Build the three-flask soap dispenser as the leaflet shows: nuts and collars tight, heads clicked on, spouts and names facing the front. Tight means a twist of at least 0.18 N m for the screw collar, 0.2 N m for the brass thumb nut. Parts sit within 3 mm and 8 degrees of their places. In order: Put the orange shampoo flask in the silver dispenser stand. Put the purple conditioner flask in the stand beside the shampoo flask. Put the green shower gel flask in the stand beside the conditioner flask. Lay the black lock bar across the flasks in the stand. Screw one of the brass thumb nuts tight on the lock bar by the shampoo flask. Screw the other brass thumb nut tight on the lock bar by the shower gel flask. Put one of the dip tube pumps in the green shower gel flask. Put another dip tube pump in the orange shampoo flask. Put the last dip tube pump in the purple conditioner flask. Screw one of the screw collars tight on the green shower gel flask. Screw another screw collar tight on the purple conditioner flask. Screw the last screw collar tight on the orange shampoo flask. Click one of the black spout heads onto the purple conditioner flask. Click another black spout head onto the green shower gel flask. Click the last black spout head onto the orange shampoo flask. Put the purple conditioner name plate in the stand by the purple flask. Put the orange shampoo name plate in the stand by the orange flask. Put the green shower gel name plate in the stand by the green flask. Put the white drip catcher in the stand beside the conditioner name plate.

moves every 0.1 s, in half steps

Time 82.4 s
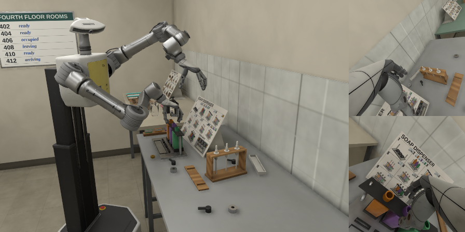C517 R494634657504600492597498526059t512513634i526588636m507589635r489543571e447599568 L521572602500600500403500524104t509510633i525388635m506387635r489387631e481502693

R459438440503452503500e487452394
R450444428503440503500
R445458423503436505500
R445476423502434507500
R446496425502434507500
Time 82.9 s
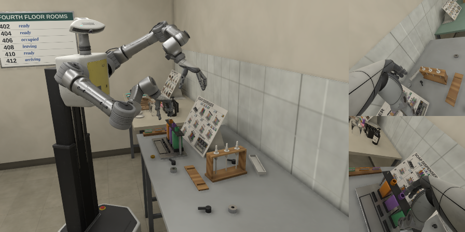C517 R482621638505600496569499573062t512512634i526590636m507590635r489543571e439586538 L521572602500600500403500524104t509510633i525388635m506387635r489387631e481502693

R448518427502436507500
R452550435503444505500
R460578445503452505500
R468598455501462506500
R474606463501468504500
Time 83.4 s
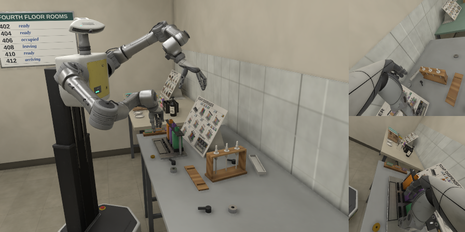C517 R471633623503600500529499596062t512512634i526590636m507590635r489543571e425581520 L521572602500600500403500524104t509510633i525388635m506387635r489387631e481502693

R477604470501472504500
R478596472500474502500
R481578477500478502500
R485558484500484502500
R490538491500490500500
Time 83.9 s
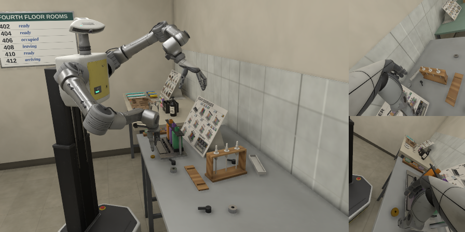C517 R466659614500600500505500600062t512512634i526590636m507590635r489543571e421585519 L521572602500600500403500524104t509510633i525388635m506387635r489387631e481502693

R493522494500494500500
R494510499
R498502501
R497498503498500500500
hold
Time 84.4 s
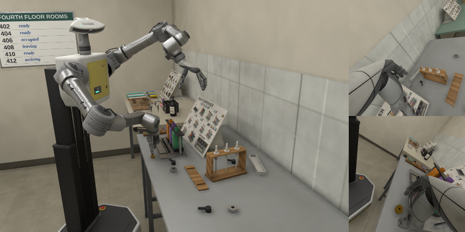C517 R465663613500600500502500600062t512512634i526590636m507590635r489543571e420586519 L521572602500600500403500524104t509510633i525388635m506387635r489387631e481502693

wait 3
R499500504
hold
R499498504
hold
hold
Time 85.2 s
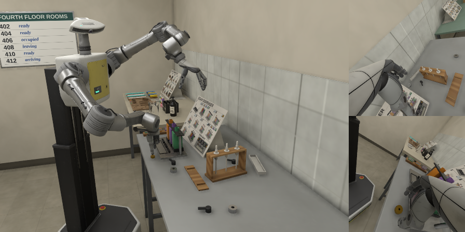C517 R465663614501600500502500600062t512512634i526590636m507590635r489543571e421587519 L521572602500600500403500524104t509510633i525388635m506387635r489387631e481502693

hold
R500516502t501504500i500497500m500497500
R500532502t501506500i500495500m500495500
R500538502m500495500
R500534502500500500500t501504500i500495500m500495500
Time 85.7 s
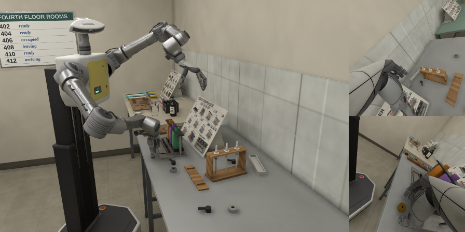C517 R465669614500600500502500600052t513517634i526585636m507585635r489543571e420590521 L521572602500600500403500524104t509510633i525388635m506387635r489387631e481502693

R500526502t501504500i500495500m500495500
R497516503i500494500m500495500
R498508501t501504500i500494500m500495500
R498502501500500500500t501504500i500494500m500495500
Ri500494500m500495500
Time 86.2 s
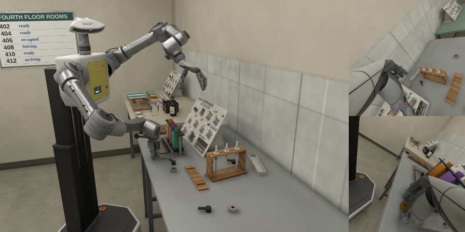C517 R465672614500600500502500600040t514522634i526578636m507578635r489543571e420592522 L521572602500600500403500524104t509510633i525388635m506387635r489387631e481502693

Rt501504500i500494500m500495500
Rt501504500i499493500m500495500
Ri499493499m500495500
Rt501504500i500493499m500495500
Rt501504500i500494500m500495500
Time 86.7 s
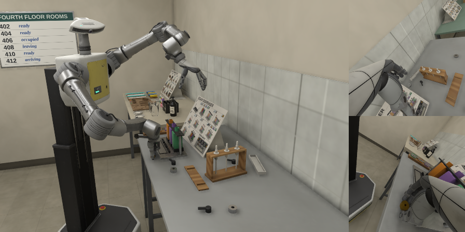C517 R465672614500600500502500600025t515527634i526567635m507569635r489543571e420592522 L521572602500600500403500524104t509510633i525388635m506387635r489387631e481502693

Rm500495500
Rt501504500i500495500m500495500
Rt500499500i500500499m500495500
Rm500495500
Rt500505499i499497499m500499499
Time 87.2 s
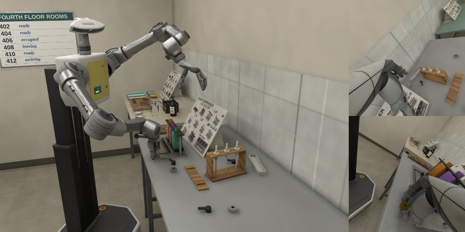C517 R465672614500600500502500600021t515527634i526566635m507563636r489543571e420592522 L521572602500600500403500524104t509510633i525388635m506387635r489387631e481502693

Rt501513498i499493499m500497498r500501498
Rt502520495i499490498m499494497r500500497
Rt502521494i498489497m499492496r500500497
Rt502520494i498488496r500500497
Rt502519494m500493497r500500497
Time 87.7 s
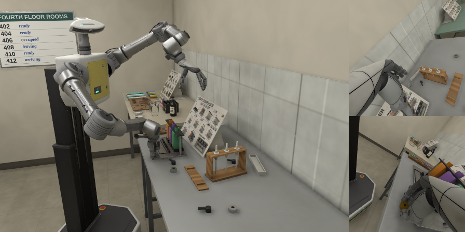C517 R465672614500600500502500600017t515531634i526565636m506562634r489544567e420592522 L521572602500600500403500524104t509510633i525388635m506387635r489387631e481502693

Rt502519495r500500497
R497496503t502519495m500494498r500501497
R499478506t501519495r500501497e513482499
R502454509t501517495i497489496m500495498r500501497e517470496
R507428520500498500500t501514497i497490497m500496499r500501497
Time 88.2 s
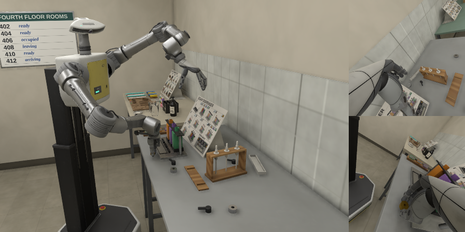C517 R466666615500600500502500600017t515530634i526565636m507562635r489545562e422589521 L521572602500600500403500524104t509510633i525388635m506387635r489387631e481502693

R512410534500496500500t501514497
R516398543500496502500t501514496m500496498r500501499
R518392546500496502500t501516495i498489496m500495497r500502499
R518390546500496502500t501518495i498488496m500494497
R517390547500496500500t501520494i498487495
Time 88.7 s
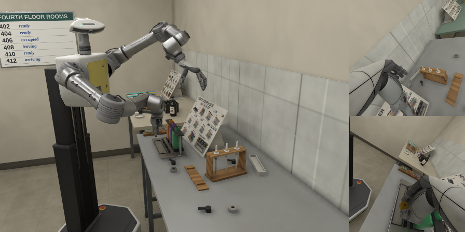C517 R471638626500600500498500600017t515530634i526565636m507562635r489547560e432576524 L521572602500600500403500524104t509510633i525388635m506387635r489387631e481502693

R521398557502494500500t501520494
R526416568501492502500t501517495i498488496m500495498
R536448589500492502500t501515496i498490496m500496498
R544480606500490502500t501514497i498490497m499497499
R546496612502488500500t501515496e566502607
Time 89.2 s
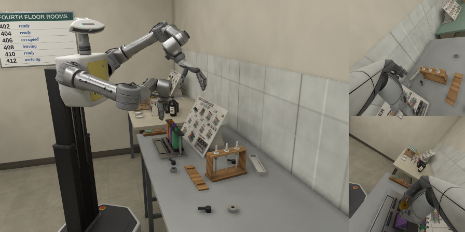C517 R480624648498600500490499599017t515530634i526565636m507563635r489547560e448567541 L521572602500600500403500524104t509510633i525388635m506387635r489387631e481502693

R544500612502490500500t501517495i497488496m499495498e557504611
R545500610502490500500t501518495m500494498e550502615
R545502610502490499500t501519494i497486495m500494497
R543512608502490499500t501519495
R541522603500490498500t501519495
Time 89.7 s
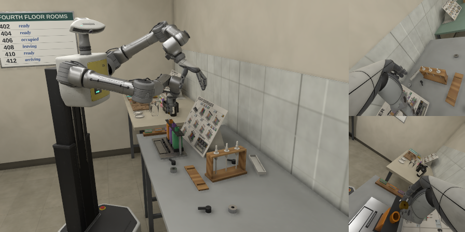C517 R491625674496600501481498598017t515531634i526565636m506562635r489547560e461568572 L521572602500600500403500524104t509510633i525388635m506387635r489387631e481502693

R530532588500492498500t501519495m500495498
R512536567502494499500t501519494
R487534526503496497500t501519494
R467526492501498496500t501519494
R466518479t501516495i498487495m500496498
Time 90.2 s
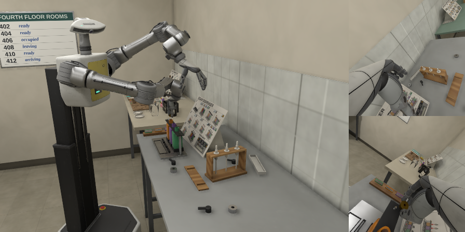C517 R492633688496600501475498597017t515531634i526565636m507562635r489547560e461573587 L521572603500600500403500524104t509510633i525388635m506387635r489387631e481502693

R475512484t500514496i498488496m500497499e497506479
R485506492t500513497i498489496m500498499
Rt500514496
Rt500514496
Rt500514496
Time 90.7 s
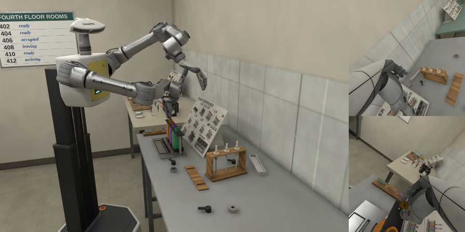C517 R489635686497600501475498597017t515530634i527564636m507563635r489547560e461574584 L521572603500600500403500524104t509510633i525388635m506387635r489387631e481502693

Rt500514496
Rt500514496i497489496
R497498497t500514496
R497498495t500514497
R497498495t500514497
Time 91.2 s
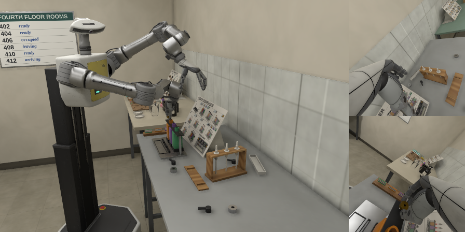C517 R489635686497600501475498597017t515530634i526564636m507563635r489547560e461574584 L521572602500600500403500524104t509510633i525388635m506387635r489387631e481502693

Rt500514497
Rt500514496
Rt500514496m500498500
Rt500514496
R496498501500500502500t500514496
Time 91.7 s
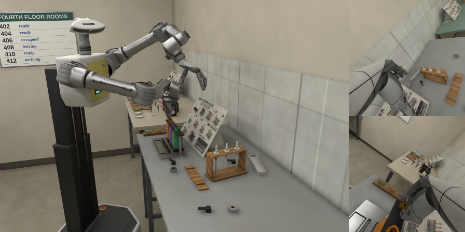C517 R489635685496600501475498597018t515530634i526564636m507563636r489547560e461574583 L521572602500600500403500524104t509510633i525388635m506387635r489387631e481502693

Rt500514497
R496502501500500502500t500514497
R496506499t500514497
R496508499t500514496
R496508499t500514496
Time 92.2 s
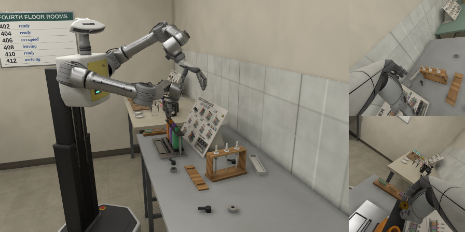C517 R488637686495600501475498597018t515530634i526564636m507563636r489547560e461575584 L521572602500600500403500524104t509510633i525388635m506387635r489387631e481502693

Rt500514496
Rt500514497
Rt500514497
Rt500514497
R496500499499500498500t500509498i499493498m500499500
R496500499498500493500t500502500i500498500
R494498499499500489500t500499500i500501500m500501500
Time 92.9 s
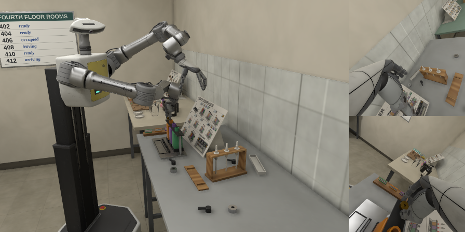C517 R488637686498600500475500597019t515529635i526565636m507563636r489547560e461575584 L521572602500600500403500524104t509510633i525388635m506387635r489387631e481502693

R487500495
R480500489t500499500i499501500m500501500
R472500481i500501500m500501500
R477500476t499497500i500504500m500501499
R508498477i500507499m500503497r500498504
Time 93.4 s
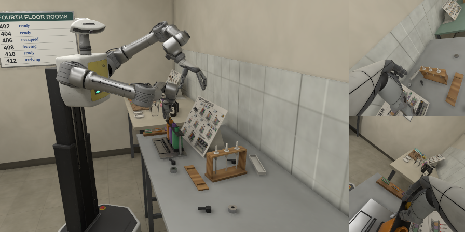C517 R484637683500600500475500597028t515527635i526568636m507574638r489547560e460575579 L521572603500600500403500524104t509510633i525388635m506387635r489387631e481502693

R536498488t500499499m500502496r500497507
R548498508r500497508
R544498521t500502500m499493496r500499506
R524498527t500502500i498495499m500496499r500499504
R495498528i499495499m500499501r500500503e503494528
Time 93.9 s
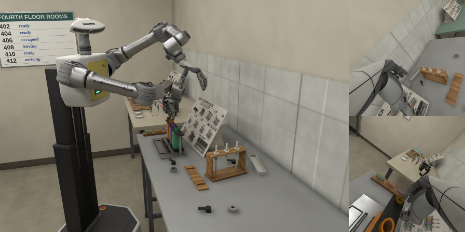C517 R493638687499600500475500597029t515528634i525573635m507573634r489543570e461575586 L522572602499600500403499524104t509510633i525388635m506387635r489387631e481502693

R467496519i500499500
R450496502t500501500r500500501
R448498487
R452498478
R474498471t501508499
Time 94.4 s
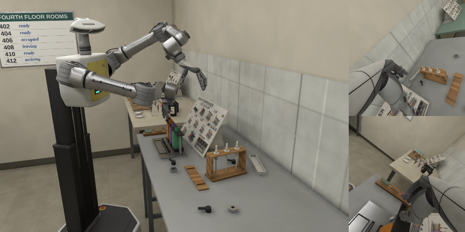C517 R483637685501600500475500597029t515528634i526573635m507573635r489543571e461574581 L521572602500600500403500524104t509510633i525388635m506387635r489387631e481502693

R501498471
R528500480t500501500
R545500495t500499500
R551500511m499495499
R542500521m499492499
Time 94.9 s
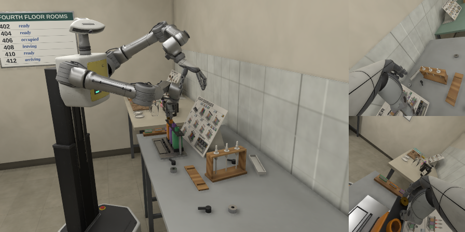C517 R490637683500600500475500597031t515529634i527577636m507575635r489543571e461575582 L521572603500600500403500524104t509510633i525388635m506387635r489387631e481502693

R522498526i499494499
R496498526m500499500e503494528
R467496519i500499500m500501500
R450496504
R446498487i500501500
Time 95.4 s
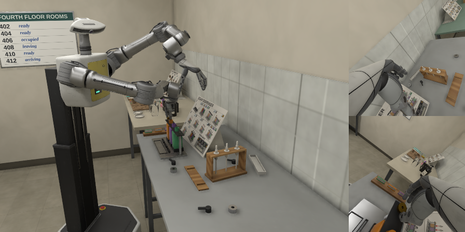C517 R487637687501600500476500597034t514522635i526572635m507572635r489543571e461573586 L521572602500600500403500524104t509510633i525388635m506387635r489387631e481502693

R450500475t501506499
R474498471t501508499
R503498472
R530500481t500501500
R545500495t500499500
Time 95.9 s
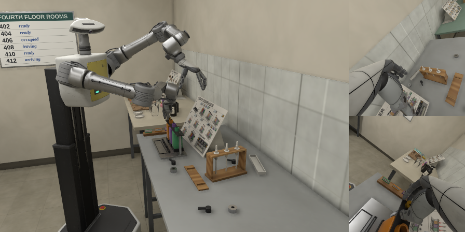C517 R486637682500600500475500597030t515530634i526573635m507579637r489543571e460574579 L521572602500600500403500524104t509510633i525388635m506387635r489387631e481502693

R549500510
R542500521m499492498
R522498526i498494499
R496498526m500499500e503494528
R465496518i500499500m500501500
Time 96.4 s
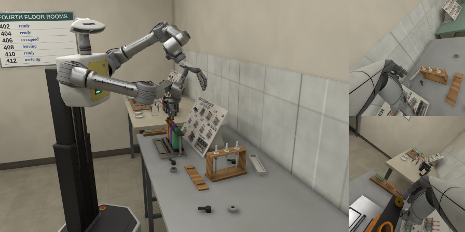C517 R493638687500600500475500597027t515529634i525572635m506571635r489543571e461574587 L522572602499600500403499524104t509510633i525388635m506387635r489387631e481502693

R450496504
R448498487
R452500478
R474498471t501508499
R501498471t501503500
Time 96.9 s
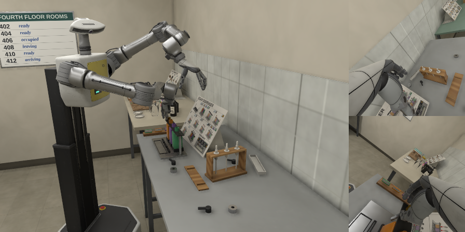C517 R483637684501600500476500597028t515528634i526572635m506573635r489543571e461574580 L521572602500600500403500524104t509510633i525388635m506387635r489387631e481502693

R528498480t500501500
R545500495
R551500509t500499500
R542500521m500492498
R522498526e506492543
